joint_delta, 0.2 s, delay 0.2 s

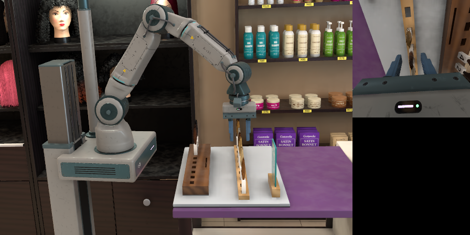R joints -7 26 -23 103 12 53 -117, 549 -92 118, 1 0 -100, -99 -10 -1, 44. Torso joints 546. Base. Camera 659 -1633 632, -20 94 -27, 98 20 -5

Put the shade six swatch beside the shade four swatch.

R519543523528521425483500 B500500500
